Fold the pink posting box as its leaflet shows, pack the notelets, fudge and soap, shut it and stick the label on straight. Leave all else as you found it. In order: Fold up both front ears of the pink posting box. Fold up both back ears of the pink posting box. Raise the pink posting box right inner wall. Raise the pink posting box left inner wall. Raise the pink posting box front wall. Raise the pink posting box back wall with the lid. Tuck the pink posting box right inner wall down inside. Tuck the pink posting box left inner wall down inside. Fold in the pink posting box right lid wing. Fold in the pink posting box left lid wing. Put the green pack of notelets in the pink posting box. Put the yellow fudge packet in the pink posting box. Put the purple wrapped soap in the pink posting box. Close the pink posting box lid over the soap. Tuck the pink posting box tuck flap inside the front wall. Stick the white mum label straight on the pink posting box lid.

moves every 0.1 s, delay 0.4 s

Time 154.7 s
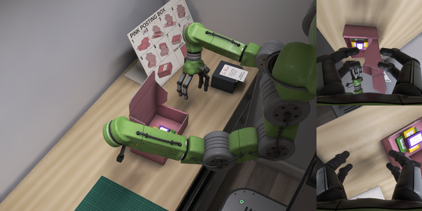C548 R535795537502595468418483445092t519446646i518554646m482554647r482446647e600733518 L478777459510585552407490534038t518528630i518474629m482474629r482526629e546744420

R487499495487522495500t500499500i500501500m500501500r500499500e495500512 L513468543490501508500t500501502i500498503m500497503r500502503
R482499488487523496500t500499500e497508506 L508468545491501507500i500501500m500502500r500499500
R481499485486522496500t500499500i500501500m500502500r500499500 L507469545491501507500t500499501i500499501m500499501r500501501
R480499484486522496500i500501500r500499500 L505470545492500507500i500500501
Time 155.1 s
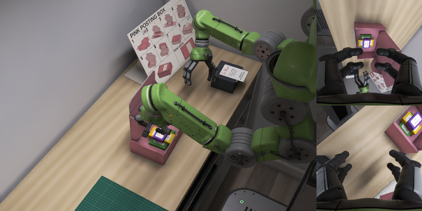C548 R541794550497587452405482473095t518445646i518555647m482555647r482445647e599729529 L495765466495594534409482537025t518521628i518480628m482480628r482520628e562742423

R480499484486522496500t500499500i500501500r500499500e501508499 L501474544493500507500t500498500i500501501m500501501r500499501
R480499484487523496500i500501500r500499500e503511496 L487486537495500505500t500497499i500503499m500504499r500497499
R482499485487521496500 L474501529497500503500t500498500i500502500m500502500r500498500
R488499489492514497500 L464510522t500498500i500504499m500504499r500497499
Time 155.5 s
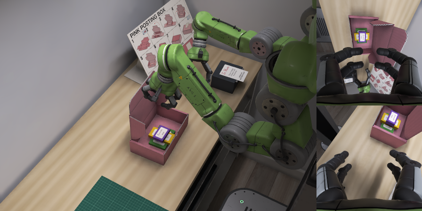C548 R534794546485577438401487508097t518444646i518556647m482556647r482444647e597729532 L498752485484597519412477541027t518522630i518479630m482479630r482521630e558734432

L464513517t500494497i500509496m500509496r500491496
L477509509t500499500i500502500m500502500r500498500
L492503502t500501501i500497502m500497502r500502502
L500499498i500495503
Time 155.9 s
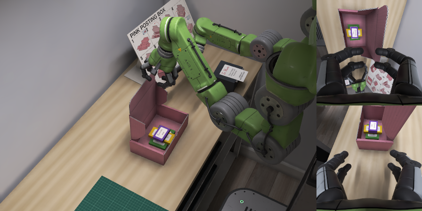C548 R525793540469566431408499540098t518443646i518557647m482557647r482443647e598732531 L493746501478597510413475543023t518520630i518481630m482481630r482519630e551728446

Le507485491
hold
hold
R499500499 L499501498
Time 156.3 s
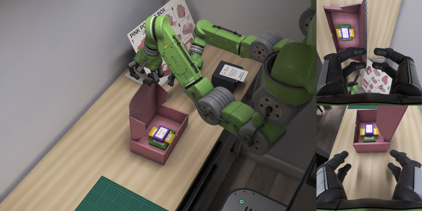C548 R523794539466565431411501545098t518443646i518557647m482557647r482443647e599732530 L483750506478597510413475543017t518517630i518484629m482485629r482516629e544728452

L499501498
hold
hold
L501499498
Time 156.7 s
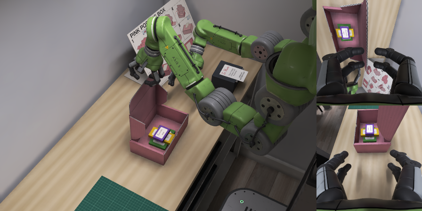C548 R524793539466565431410501545098t518443646i518557647m482557647r482443647e599732530 L483750506477597511414474543021t518518631i518482631m482482631r482518631e544729452

hold
Rt500497500i500503500m500503500r500497500
Rt500485497i500515497m500515497r500485497
Rt500472492i500530491m500530491r500470491
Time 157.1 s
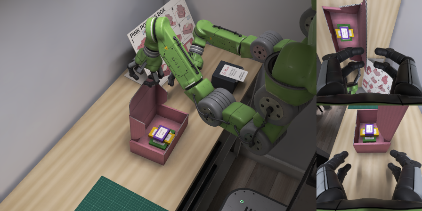C548 R523793539466565431410501544098t518443646i518557647m482557647r482443647e599732530 L483750506477597511414474543021t518518631i518482631m482482631r482518631e544729451

Rt500464483i500538484m500538484r500462484
Rt500472484i500531484m500531484r500469484
hold
Rt500495495i500507495
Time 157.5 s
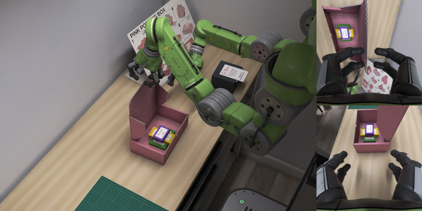C548 R523793539466565431410501544108t518438646i518561646m482562647r482439647e599732530 L483750506477597511414474543021t518518631i518482631m482482631r482518631e544729451

Rt500498498
hold
R495507492497500502500e496508501 L501501499e499499501
R487520480492500504500 L502505500
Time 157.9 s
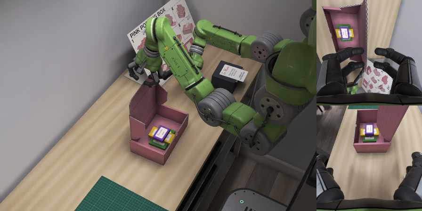C548 R523793539466565431410501544126t518401629i518600630m482600630r482400630e599732530 L483750506477597511414474543021t518518631i518482631m482482631r482518631e544729451

R482530471489500506500 L502507500
R480531469488500506500
R482527470491501505500t500501501i500498502m500498502r500502502 L501502499
R485521473495501503500t500506504i500490507m500490507r500510507
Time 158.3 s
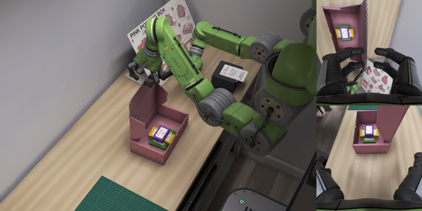C548 R522796537465562429410500544126t518399627i518602629m482602629r482398629e598734530 L483751506477597511414474543021t518518631i518482631m482482631r482518631e544729451

R488516475t500505504i500495503m500495503r500505503 L502499498
R490512477t500505504i500493505m500493505r500507505
R493509483500501501500t500500501i500501499m500502498r500498499
R496504491m500502498
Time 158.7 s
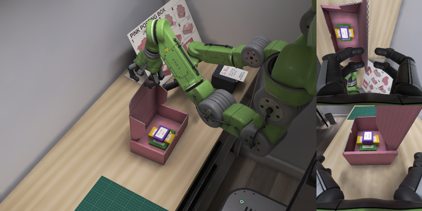C548 R514808524462548421410501544126t518400628i518601630m482601630r482399630e592740532 L483753506477597511414474543021t518518631i518482631m482482631r482518631e544730451

Rt500499499r500498498
Rm500501499
Rt500507506i500495503m500495503r500503501
Rt500512510i500489507m500489507r500509505
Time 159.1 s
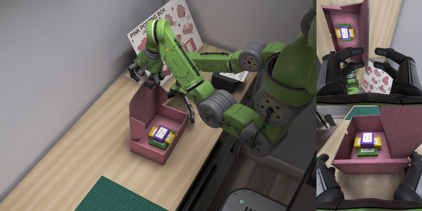C548 R510813516461546420410501544126t518404632i518595634m482595634r482404634e589742529 L483752506477597511414474543021t518518631i518482631m482482631r482518631e545730451

Rt500512510i500489508m500488508r500512508
Rt500511508i500491507m500490507r500511508
Rt500500499i500499500r500511507
Rt500499498m500499500r500506504
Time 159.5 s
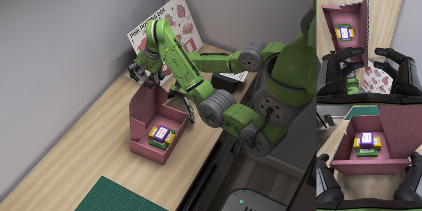C548 R509813516461546421410500545126t518407634i518594634m482595634r482405633e589743529 L483753506477597511414474543021t518518631i518482631m482482631r482518631e545730451

Rt500507503i500486506m500491504r500507503
Rt500517508i500473512m500477509r500522508
Rt500525509i500460513m500463511r500536510
Rt499525508i500461511m500461510r500540510
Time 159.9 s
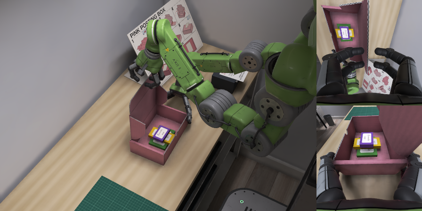C548 R509812516461547421411500545126t519414640i518589638m482586640r482416641e589743529 L483752506477597511414474543021t518518631i518482631m482482631r482518631e545730451

Rr500540510
Rr500538510
hold
hold
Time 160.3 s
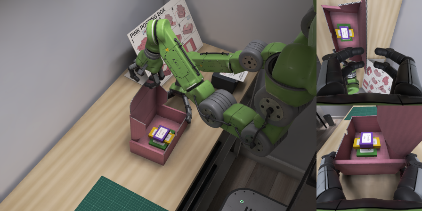C548 R509812517461547421411500545126t519420642i518581641m482582641r482418641e589742529 L483752506477597511414474543021t518518631i518482631m482482631r482518631e545730451

hold
hold
L501499499
hold
Rt499522507i500464510r500539510
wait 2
L502512498501500501500t500499500i500501500m500501500r500499500
L504526497501500502500t500498500i500502500m500502500r500498500
L503535498504500507500t500496499i500504498m500504498r500496498
Ri500465510m500462510r500540510 L501536499507500513500t500498500i500502500m500502500r500498500
L498532500510500518500t500498499i500504498m500504498r500496498
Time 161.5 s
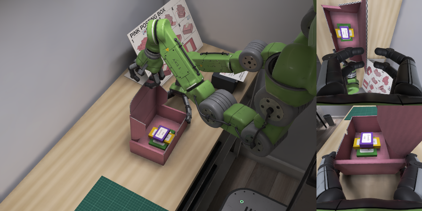C548 R509812517461547421410500545126t519420642i518581641m482582641r482418642e589742529 L483753506477597511414474543021t518518631i518482631m482482631r482518631e545730451

L496524501511500522500t500495497i500509496m500510496r500491496
L496513501512500524500t500501500i500501500m500501500r500499500
L497503500512500525500t500497499i500506498m500506498r500494498
L498500500512500525500t500493497i500510496m500509496r500489495
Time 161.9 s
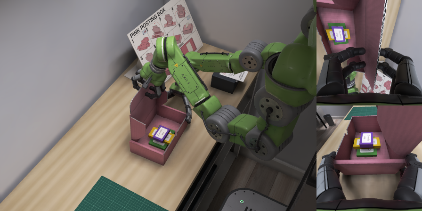C548 R509812517461547421410500545126t519420642i518581641m482582641r482418642e589742529 L484767506465592517418461541015t518515630i518484630m482485630r482515630e551743446

Ri500466510r500541510 L497500500512500524500t500488493i500517490m500516491r500482489
L498499500512500524500t500490494i500515491m500515491
L498498499513500525500t500493496i500512493m500513493r500486492
L499498499513500526500t500494496i500510494m500511494r500488493
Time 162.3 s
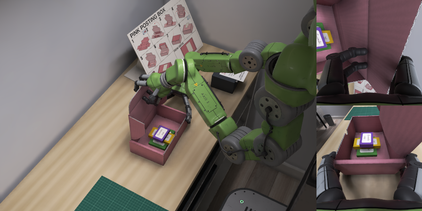C548 R509812516461547421411500545126t519420642i518581641m482582641r482418642e589742529 L481771507438572531436430532008t518513629i518489628m482490628r482512629e564756434

L500497499513500526500t500495497i500509495m500510495r500489494
L501497499513500524500r500490494
Rt499521507i501467510m501461510r501542510 L502497500512500522500t500496497i500508496m500508496r500492495
L502496500505500510500t500498499i500503499m500504499r500496498
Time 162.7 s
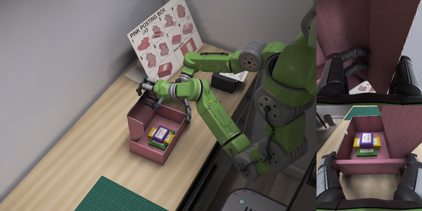C548 R509812516461547421411500545126t519420643i518581641m482582641r482418642e588742529 L480770507419542540463409519004t518511629i518490628m482490628r482510629e574762422

L501494500497500494500t500500499i500501500m500501500r500499500
L501492499492500483500t500501500i500499500m500499500r500501500
L502492499490500480500t500500499i500501500m500501500r500499499
L502493500490500479500t500500499i500501500m500501500r500500499
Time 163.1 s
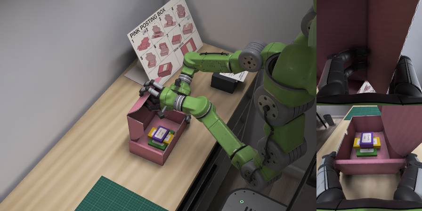C548 R509812516461547421411500545126t519420643i518581641m482582641r482419642e588742529 L481770507411509544492400504005t518511629i518490628m482490627r482511629e579765415

L502493500490500478500t500500499i500501499m500501499r500500499
Rm501461510r501543510 L503488500491500480500t500507500i500495499m500495499r500507499
L504482499491501483500t500504501i500497500m500497500r500505500
Ri501468510m501460510r501543510 L504479498492500484500t500507501i500493502m500492502r500507501
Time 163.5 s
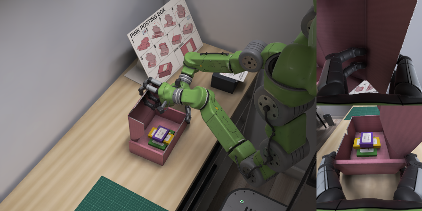C548 R509812516460547421411500545126t519420643i518581641m482582641r482419642e588742529 L481769506416535541469406516009t518512630i518487629m482487629r482512630e578763417

L504478498492500485500t500501501i500496502m500497502r500502501
L504476499493500485500t500506501i500492502m500493502r500506501
L504474499493500485500t500501501i500495501m500498501r500503501e474480528
Ri501468509m501460510r501544509 L502473499493500485500t500505500i500494500m500494500r500506500e472477530
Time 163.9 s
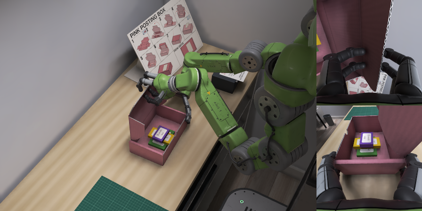C548 R509812516460547421411500545126t519420643i518581641m482582641r482419642e588742529 L483765506428560536447420527017t518517630i518484629m482484628r482516629e571759426

Re500502500 L498473501492500486500t500502500i500499500m500498500r500502500
L488477506493500487500t500505500i500496500m500495500r500505500
L479483510494500488500t500509501i500493500m500491500r500509500
L482490508496500492500i500493500m500492500r500508500
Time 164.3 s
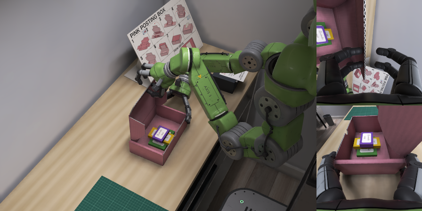C548 R509812516460547421411500545126t519420643i518581641m482582641r482419642e588742529 L485756505442576529432435534028t518521631i518477631m482478631r482521631e562753436

L492494504t500505500m500495500
Rt498520506i501469509m501460510r501544509 Lt500501499m500499500
hold
Ri501469509m501459510r501545509 L501500499500500500500
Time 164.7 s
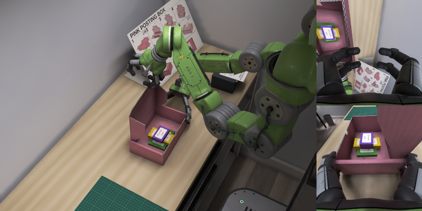C548 R509812516461547421411500545126t519420643i518581641m482582641r482419642e589743529 L479748508457588522422452539042t518529631i518472631m482471631r482528631e550740448

hold
hold
hold
L501505499500500499500
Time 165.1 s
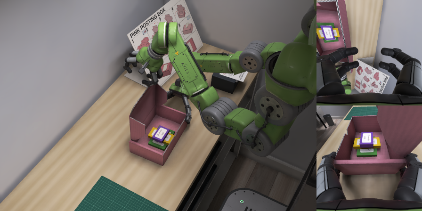C548 R509812516461547421411500545126t519421642i518581641m482582641r482419642e589743529 L478747508458588521421453539047t518532631i518469631m482468631r482532631e547738450

Ri501470509m501459510r501545509 L501510498499500498500
L503512497
L505511496
L508509495
L511509494501501502500
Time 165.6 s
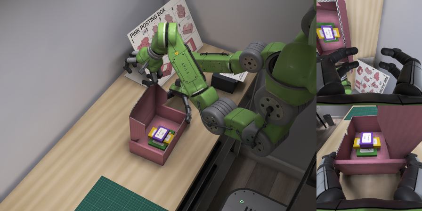C548 R509812516460547421411500545126t519421642i518581641m482582641r482419642e589743529 L478748508458589521421454540047t518532631i518469631m482468631r482532631e547738450

Ri501470509m501459510r501546509 L514512493503501506500
L517516491504500509500i500498501m500499501
L518519490505500511500m500498501
L518521490506500512500
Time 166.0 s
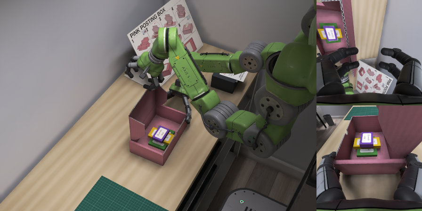C548 R509812516460547421411500545126t519421642i518581641m482582641r482419642e589743529 L480753507460589520420455540047t518532631i518469630m482469630r482532631e549740448

L517522491507500513500
L516523491506500513500i500497501m500498501
L513524493505500510500m500498501
Rt499519506i501471509m501458510r501546509 L509524495503500507500
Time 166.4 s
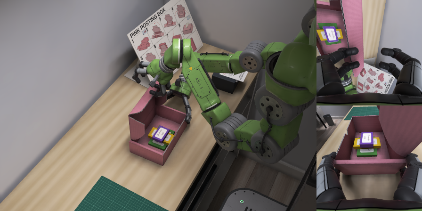C548 R509812516461547421411500545126t519421642i518581641m482582641r482419642e589743529 L486757504451583525426445538046t518532631i518470630m482470630r482532631e559749440

L504516497i500498501m500498501
L502507499501500502500
hold
hold
